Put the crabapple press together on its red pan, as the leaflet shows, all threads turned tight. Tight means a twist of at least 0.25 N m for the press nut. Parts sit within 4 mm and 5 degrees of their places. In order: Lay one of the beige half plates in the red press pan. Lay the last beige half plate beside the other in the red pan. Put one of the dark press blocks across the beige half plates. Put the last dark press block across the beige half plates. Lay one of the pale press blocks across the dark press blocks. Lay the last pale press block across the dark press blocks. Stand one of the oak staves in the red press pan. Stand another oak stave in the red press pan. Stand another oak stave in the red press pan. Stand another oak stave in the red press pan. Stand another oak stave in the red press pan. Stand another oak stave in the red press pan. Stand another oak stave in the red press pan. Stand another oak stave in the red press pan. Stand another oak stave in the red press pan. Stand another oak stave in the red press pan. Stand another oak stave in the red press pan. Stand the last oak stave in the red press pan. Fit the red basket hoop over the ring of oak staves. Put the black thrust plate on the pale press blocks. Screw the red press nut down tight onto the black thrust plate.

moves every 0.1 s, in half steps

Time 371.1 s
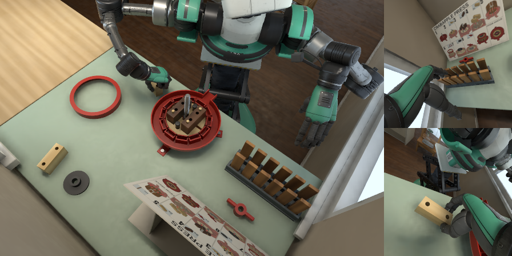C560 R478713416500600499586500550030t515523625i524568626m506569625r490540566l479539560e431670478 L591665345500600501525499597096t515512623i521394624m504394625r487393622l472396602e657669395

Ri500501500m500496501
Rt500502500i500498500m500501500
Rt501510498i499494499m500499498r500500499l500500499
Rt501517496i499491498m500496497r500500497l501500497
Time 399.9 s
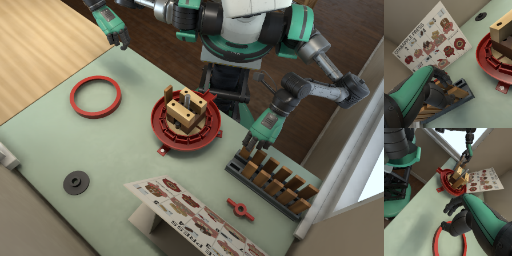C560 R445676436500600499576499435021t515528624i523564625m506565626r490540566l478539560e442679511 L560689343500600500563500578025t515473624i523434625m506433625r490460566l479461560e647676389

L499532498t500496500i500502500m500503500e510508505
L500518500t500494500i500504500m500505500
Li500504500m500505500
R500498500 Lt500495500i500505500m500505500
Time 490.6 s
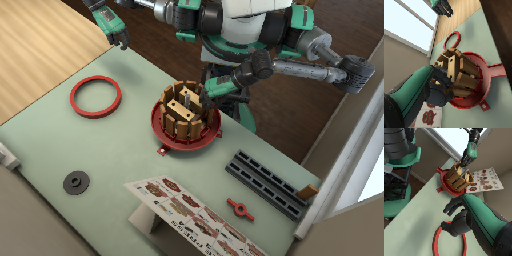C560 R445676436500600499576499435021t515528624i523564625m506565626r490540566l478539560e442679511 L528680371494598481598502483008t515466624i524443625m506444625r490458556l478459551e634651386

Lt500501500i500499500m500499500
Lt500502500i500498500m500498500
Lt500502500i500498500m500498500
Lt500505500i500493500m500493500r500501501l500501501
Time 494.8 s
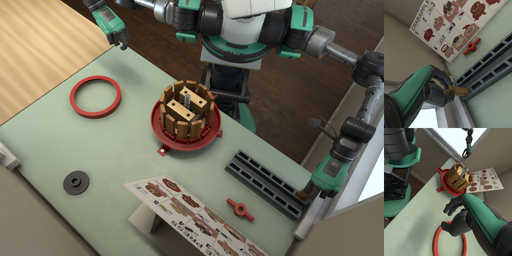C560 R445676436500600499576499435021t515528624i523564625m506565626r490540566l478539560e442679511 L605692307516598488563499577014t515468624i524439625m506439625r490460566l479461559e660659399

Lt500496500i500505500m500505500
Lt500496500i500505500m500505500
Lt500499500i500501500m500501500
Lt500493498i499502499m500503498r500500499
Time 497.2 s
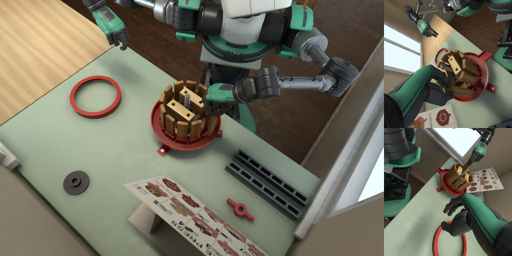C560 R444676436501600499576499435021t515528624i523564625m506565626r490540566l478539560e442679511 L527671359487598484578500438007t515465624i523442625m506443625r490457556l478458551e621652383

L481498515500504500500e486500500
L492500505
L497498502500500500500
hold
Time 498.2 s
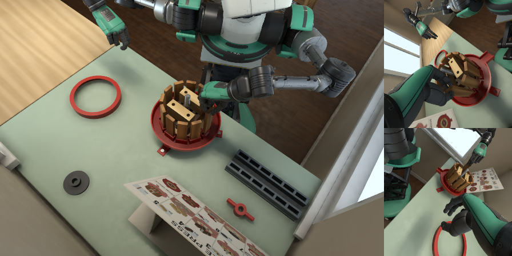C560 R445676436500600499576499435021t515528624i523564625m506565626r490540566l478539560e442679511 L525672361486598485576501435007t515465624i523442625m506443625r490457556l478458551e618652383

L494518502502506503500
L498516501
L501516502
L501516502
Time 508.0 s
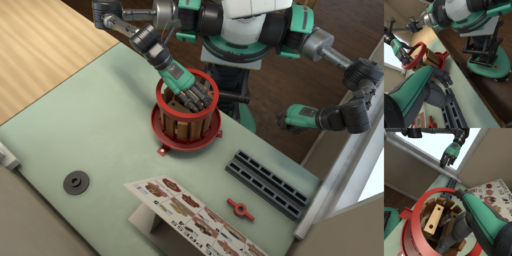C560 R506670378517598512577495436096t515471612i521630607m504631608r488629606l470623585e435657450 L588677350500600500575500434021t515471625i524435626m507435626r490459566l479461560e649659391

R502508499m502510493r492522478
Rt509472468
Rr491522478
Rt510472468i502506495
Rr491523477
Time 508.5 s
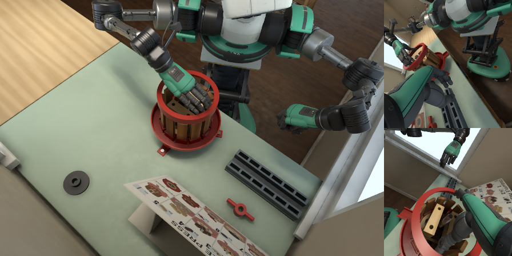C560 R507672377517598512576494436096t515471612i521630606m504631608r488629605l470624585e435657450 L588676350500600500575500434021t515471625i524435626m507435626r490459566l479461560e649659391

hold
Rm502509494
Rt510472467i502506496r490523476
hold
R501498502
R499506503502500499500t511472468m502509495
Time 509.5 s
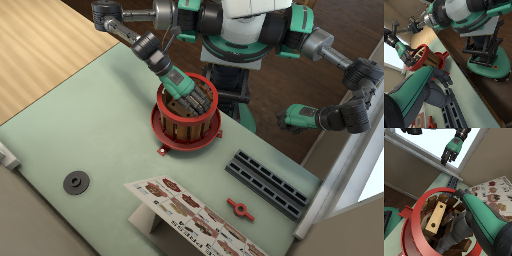C560 R507676378517597514576496436096t515471612i521630607m504631608r488629605l470624585e435659451 L588676350500600500575500434021t515471625i524435626m507435626r490459566l479461560e650659391

R501510502r489524475
R501508502
R499506503i502505497
R498502501
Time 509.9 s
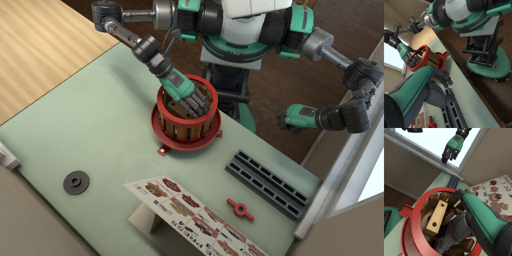C560 R507678378517598514576496436096t515471611i521630606m504631608r488629606l470624585e435660451 L588676350500600500575500434021t515471625i524435626m507435626r490459566l479461560e649659391

R500500500m503508496
hold
Rr488524475
hold
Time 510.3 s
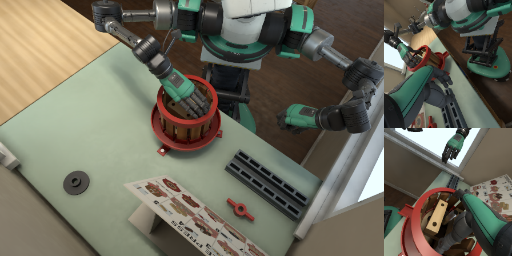C560 R507678378517598514576496436096t516471611i521630607m504631608r488629606l470624584e435660451 L588676350500600500575500434021t515471625i524435626m507435626r490459566l479461560e649659391

Rt512472468
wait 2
Rt503487490i501500500m501502499r496506497l501498502
Rt500502502i500493504m500497501r499501500
Rt499517509i500487507m500493503r499500501
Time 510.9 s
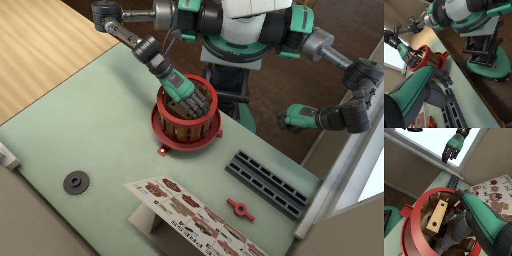C560 R507678378517598514576496436096t517471612i521626610m504629609r487627608l471620589e435660451 L588676350500600500575500434021t515471625i524435626m507435626r490459566l479461560e650659391

Rt500528512i499483508m500491503
Rt500532512i499484507m500490504r500496503l500499501
R503502498t500530510i500488505m500493503r500495504
R506504494t501525507i500492503m500495503r500495504l500499501
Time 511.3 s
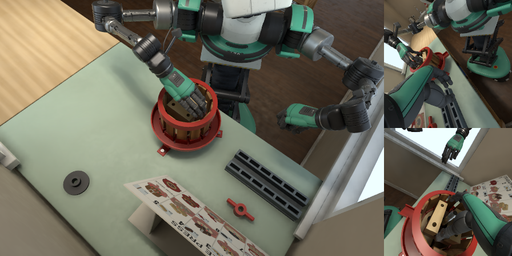C560 R507678378517598514576496436093t517504625i520606619m504617614r487624611l471618592e435659450 L588677350500600500575500434021t515471625i524435626m507435626r490459566l479461560e649659391

R507498493t500518503i500493503m500495503r500496503l500499501
R507490496t499505500i500497502m500497503r500495504l500497502
R504488500t498465490i501515497m500505502r500496503l500495504
R501492502t499466492i501513498m500504502r500495504l500496504
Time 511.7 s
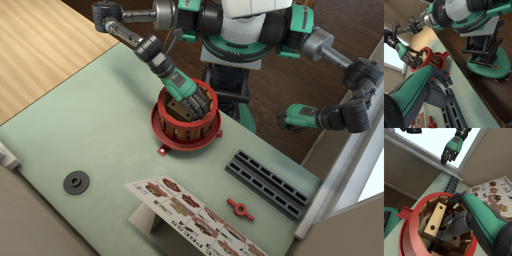C560 R508676377517598514576496436096t516494623i521612619m504618617r487618615l472611598e435659449 L588676350500600500575500434021t515471625i524435626m507435626r490459566l479461560e650659391

Ri500508499m500501503r500495503
Ri500498502m500496503
Rt500499500i500498501m500497502
Rt500515504i500491503m500495501
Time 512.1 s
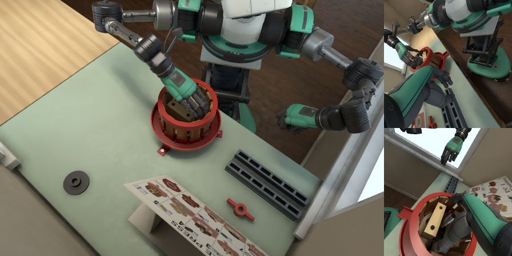C560 R508676377517598514576495436096t515481619i521613620m504615620r487614617l472611598e435659449 L588676350500600500575500434021t515471625i524435626m507435626r490459566l479461560e649659391

Rt499500500i500499500m500498501
Rt500496499
hold
hold
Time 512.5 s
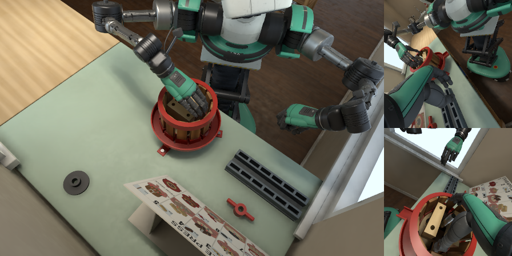C560 R508676377517598514576495436096t515481620i521612620m504614621r487614617l472611598e435659449 L588676350500600500575500434021t515471625i524435626m507435626r490459566l479461560e649659391

Ri500501500
R500490500
R500470500
R488454493e507482496
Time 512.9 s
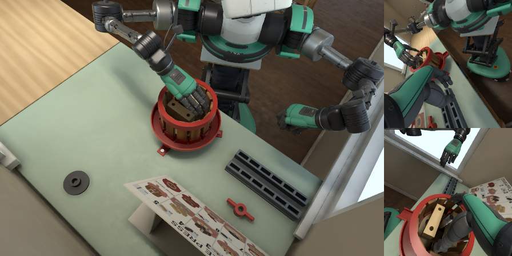C560 R508672377517598514576495436096t515480619i521613620m504614621r487614618l472611598e436658449 L588676350500600500575500434021t515471625i524435626m507435626r490459566l479461560e650659391

R458454475e506484491
R439466463e507490486
R446484468e506496487
R464496478e503498493
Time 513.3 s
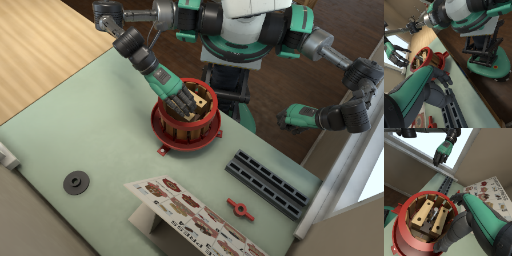C560 R497666370518597514576495436096t515480619i521613620m504614621r487614618l472611598e437655446 L588676350500600500575500434021t515471625i524435626m507435626r490459566l479461560e650659391

R482500487
R493498497
hold
hold
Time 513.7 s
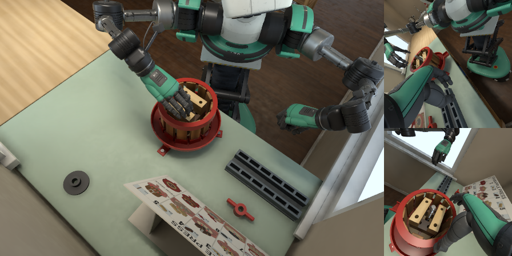C560 R495666369517598514576495436096t515480619i521613620m504614621r487614618l472611598e437655446 L588676350500600500575500434021t515471625i524435626m507435626r490459566l479461560e650659391

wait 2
Rt500501500
Rt500502501i501498502m501499501r500491502l500498501
Rt500504502i502495503m501496502r500460500l501478509
Rt500506503i502493504m502494504r502433475l505445502
Rm502494504r502443454l507434474
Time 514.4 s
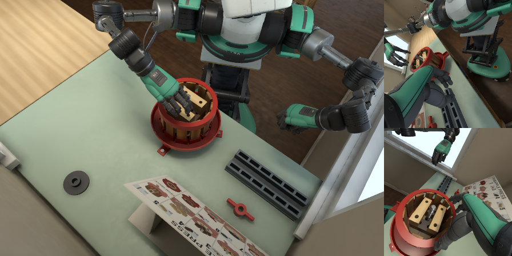C560 R495666369517598514576495436096t515484621i523609623m505610623r486568614l473583607e437655446 L588676350500600500575500434021t515471625i524435626m507435626r490459566l479461560e650659391

Rm501496502r504471457l505456455
Rr501493477l503485465
Rr500499493
Rr500500494l501500495
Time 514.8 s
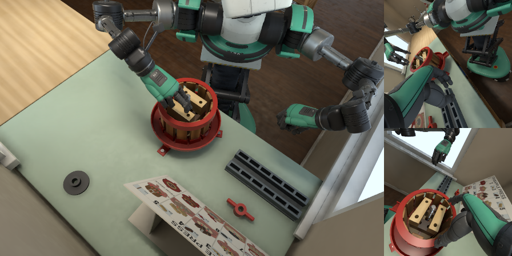C560 R495666369517598514576495436096t515487623i523606624m506606625r490540571l479538563e437655446 L588676350500600500575500434021t515471625i524435626m507435626r490459566l479461560e650659391

R485502491500506500500t500511502i500495501m500495500l500501496
R459508474498514501500t500517502i500489501m500489500
R433516458498526504500t500516501i500488501m500488500
R411522445498538504500t499511500i501488500m500488500
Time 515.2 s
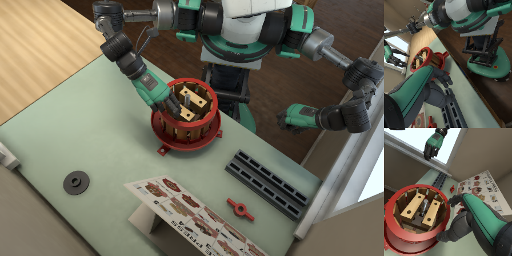C560 R489667365518598512571496430082t516500625i523597626m506598625r490540567l478539559e437656447 L588676350500600500575500434021t515471625i524435626m507435626r490459566l479461560e650659391

R400528440497546507500t499511500i501489500m500488500
R400536440497552507500t500507500i500489500m500488500
R403540441496556509500t500503500i499500500m500497500e494502509
R406546442498558511500t501513499i499497500m500497500r500500498l501500499e497500507
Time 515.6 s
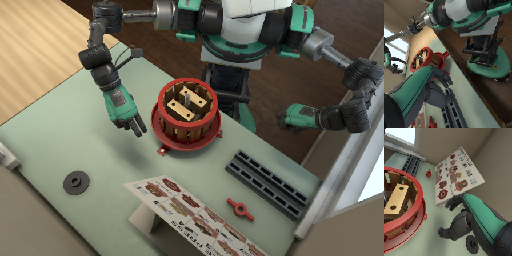C560 R468675352517599505543497410056t515512625i524583626m506583625r490540567l478539559e436658448 L588676350500600500575500434021t515471625i524435626m507435626r490459566l479461560e650659391

R407548440498560511500t500501500i500498500m500498500r500500499l501500500e502500496
R409554442499562510500t500501500i501496500m500495500
R409556442501562509500t499500500i500499500m500498500l500500501
R410558441501560509500t501518497i499492499m500492498r500501498l500500499
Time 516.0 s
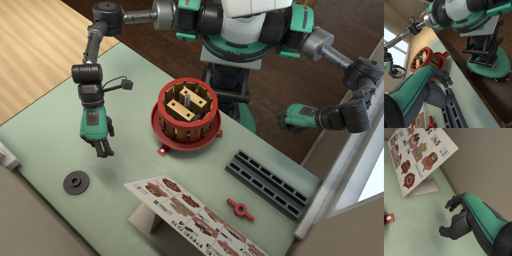C560 R445687338510600499494499400049t515516624i524581626m506580625r490540566l479539559e437658445 L588676350500600500575500434021t515471625i524435626m507435626r490459566l479461560e650659391

R410558441502556511500t500499500i500498500m500499500r500500501l500500501
R410558441502552511500i501499500r500500501
R413556442503548508500l500500501
R416554442502540506500
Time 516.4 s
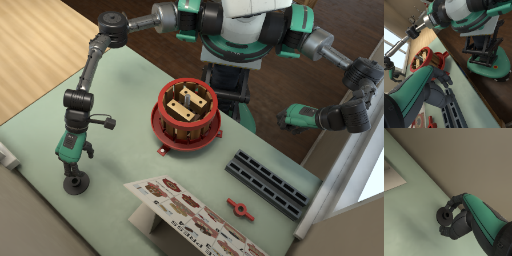C560 R425700325504600499456501410047t515517624i524578625m506578625r490540566l479539560e444660432 L588676350500600500575500434021t515471625i524435626m507435626r490459566l479461560e650659391

R433548455502528506500
R463538476500514504500
R486524490
R495512496
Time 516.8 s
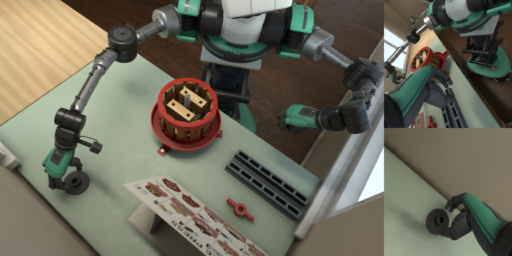C560 R416708319501600500445501416048t515515624i524578625m506578625r490540566l479539560e452664421 L588677350500600500575500434021t515471625i524435626m507435626r490459566l479461560e650659391

hold
hold
hold
hold
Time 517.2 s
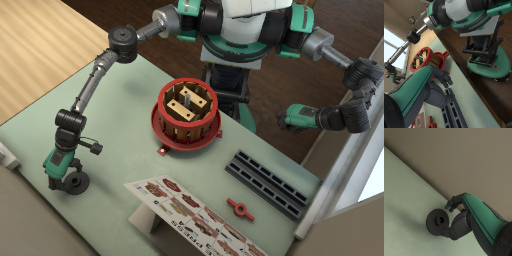C560 R415709319501600500445500416048t515515624i524578625m506578625r490540566l479539560e452664421 L588676350500600500575500434021t515471625i524435626m507435626r490459566l479461560e650659391

hold
R500522500500502500500
R497542499501502502500e501510497
R497544499
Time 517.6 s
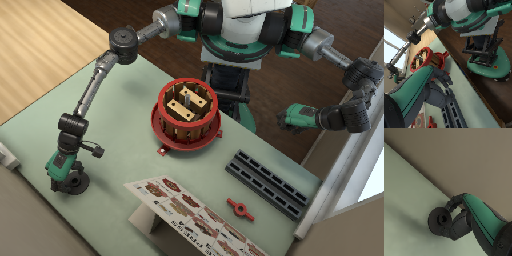C560 R415714319500600500444500417048t515515624i524578625m506578625r490540566l479539560e452665421 L588676350500600500575500434021t515471625i524435626m507435626r490459566l479461560e650659391

R499530498t500504500i500497500m500497500
R500514500t500506500i500495500m500495500
R501502502t500506500i500495500m500495500
Rt500505500i500495500m500495500
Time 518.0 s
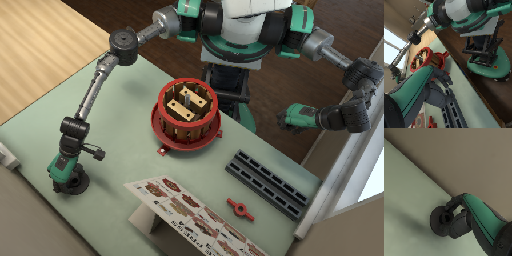C560 R415718319500600500444500417037t515521624i524573625m506573625r490540566l479539560e452667421 L588676350500600500575500434021t515471625i524435626m507435626r490459566l479461560e649659391

Rt500504500i500495500m500495500
R500500500t500501500i500495500m500495500
Rt500499500i500494500m500495500
Ri500494500m500495500
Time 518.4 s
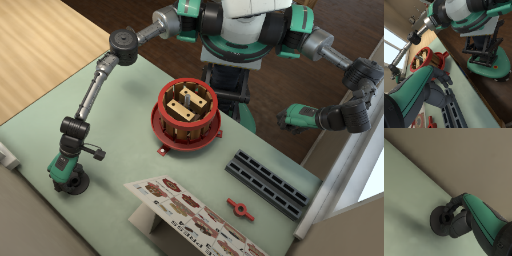C560 R415718319500600500444500417030t515521625i524566626m506567625r490540566l479539560e452667421 L588676350500600500575500434021t515471625i524435626m507435626r490459566l479461560e649659391

Ri500494500m500495500
Ri500494500m500499500
Rt501508499i499497499m500498499r500500499l500500499
Rt501515497i499496498m500495498r500500497l500500497
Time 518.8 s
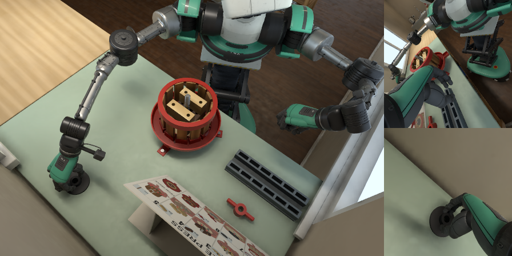C560 R415718319500600500444500417028t515521625i524563626m506565625r490540566l478539559e452667421 L588676350500600500575500434021t515471625i524435626m507435626r490459566l479461560e649659391

R501496502t501515497m500495498l501500497
R505480504i499495498r500500497
R515462509r500500497l501501498
R543442527500496500500t501514497i498493498m500493497r500500497l501500498
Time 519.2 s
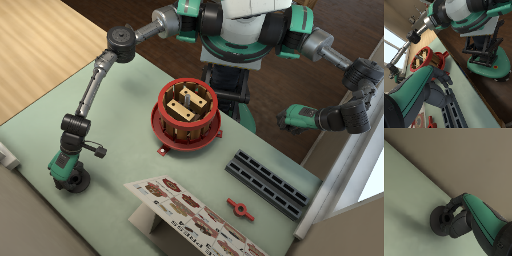C560 R417713320500600500445500417026t515523624i524564625m506565625r490540562l479540556e450665423 L588677350500600500575500434021t515471625i524435626m507435626r490459566l479461560e649659391

R571430545500492500500t501515497i499492498r500500497l500500498
R585426555500490500500t502517496m500492497r500500497l500500498e458460572
R589426557500488500500l500500498
R589428555501486497500r500501498l500501498
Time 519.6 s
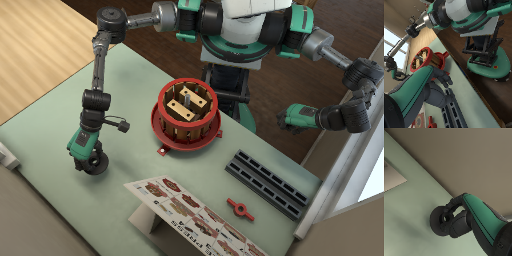C560 R436698331499600499451499413026t515523624i524564625m506565625r490540559l479540553e441658437 L588676350500600500575500434021t515471625i524435626m507435626r490459566l479461560e649659391

R588428553501486497500t501517496r500501498l500501498
R589428555502486499500
R589426555502486499500
R589426555502486499500r499501499l500501499
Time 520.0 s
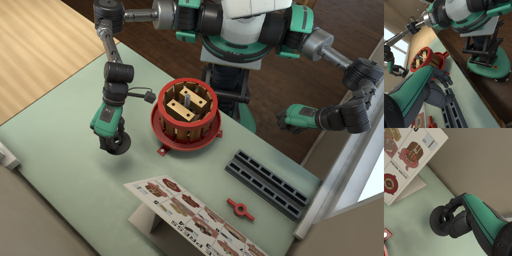C560 R455683343500600499461499408026t515524624i525564625m506565625r490541557l478541552e438654445 L588676350500600500575500434021t515471625i524435626m507435626r490459566l479461560e649659391

R589426555502484499500e501474516
R589428555502484499500e503472512
R590430556502484499500r500502499e505472508
R593434557502486499500e508472502
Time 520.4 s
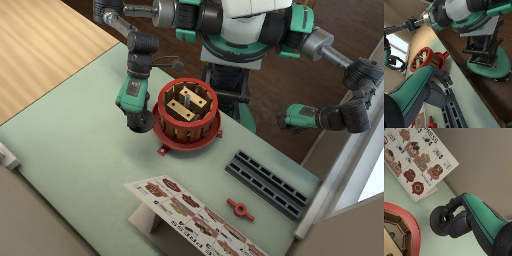C560 R474669354500600499471499404026t515524624i525564625m506565625r490542556l478542551e438649448 L588676350500600500575500434021t515471625i524435626m507435626r490459566l479461560e649659391

R596440557502486499500e512470497
R599450558502486499500e515470493
R601462561502488499500e516470492
R600472560500490500500e519470488
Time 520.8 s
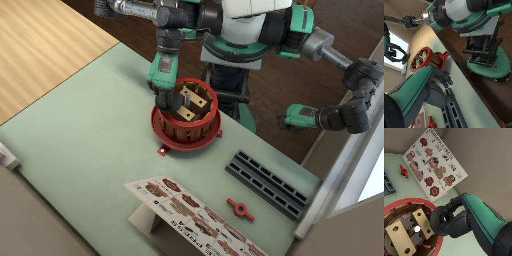C560 R495660367500600499480500402026t515524624i525564625m506565625r490543556l478542551e441643447 L588677350500600500575500434021t515471625i524435626m507435626r490459566l479461560e649659391

R590484556500492500500e519472488
R562500538
R532512520502498499500
R512512507
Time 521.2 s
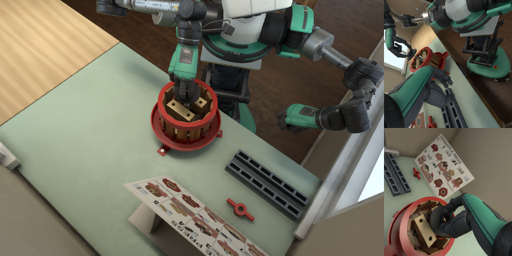C560 R507661374500600500483500401026t515524624i525564625m506565625r490543556l478542551e443639445 L588676350500600500575500434021t515471625i524435626m507435626r490459566l479461560e650659391

R504504502
hold
hold
hold
Rt503517496i498491497
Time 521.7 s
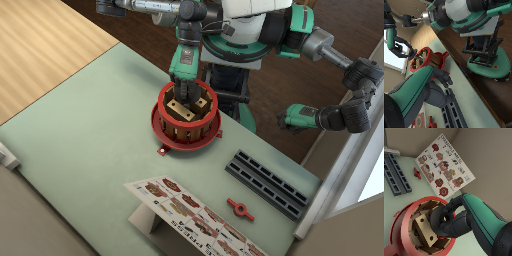C560 R507661374500600500483500401026t515524624i525564625m506565625r490543556l478542551e443639445 L588676350500600500575500434021t515471625i524435626m507435626r490459566l479461560e650659391

hold
hold
R501506502499500503500
R502514503498500504500
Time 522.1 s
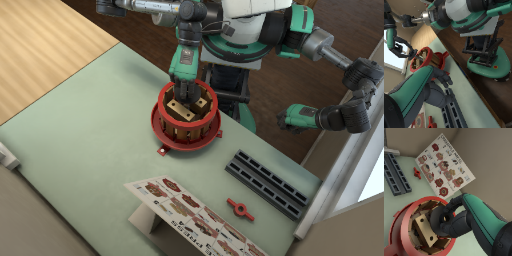C560 R507662374500600500483500401026t516523624i524564625m506565625r490543556l478542551e443639445 L588676350500600500575500434021t515471625i524435626m507435626r490459566l479461560e650659391

R502516503
R499512503
R501514502
R501518502
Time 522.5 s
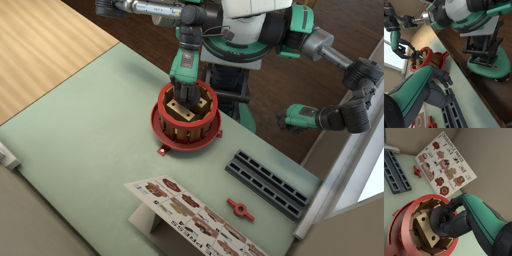C560 R507666375499600499483499401026t516523624i524564625m506565625r490543556l478542551e443641445 L588676350500600500575500434021t515471625i524435626m507435626r490459566l479461560e650659391

R501520502
R501520502
R500520500t501517496i498492498
R500520500
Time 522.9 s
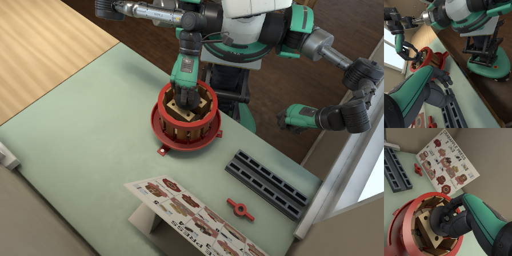C560 R507670375499600499483499401026t516523624i524564625m506565625r490543556l478542551e442643445 L588676350500600500575500434021t515471625i524435626m507435626r490459566l479461560e650659391

R501518502
R501518502
R501514502
R499508503
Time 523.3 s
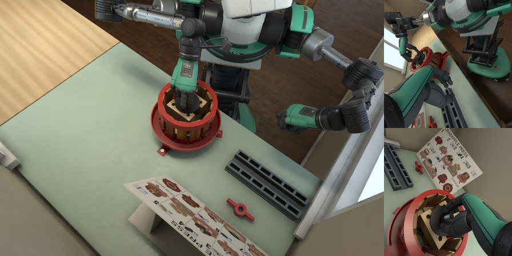C560 R507675375499600499483499401026t515524624i523564626m506565625r490543556l478542551e441645445 L588676350500600500575500434021t515471625i524435626m507435626r490459566l479461560e650659391

hold
R500500500
Re502492503
hold
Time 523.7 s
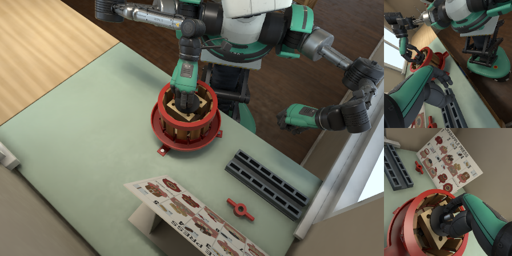C560 R507675375499600499483499401026t515524624i523564626m506565625r490543556l478542551e441644445 L588676350500600500575500434021t515471625i524435626m507435626r490459566l479461560e650659391

hold
Rt500516496i499491497
R501502502t500512497i499493498m500494497
Rt500504499i500498499m500498499
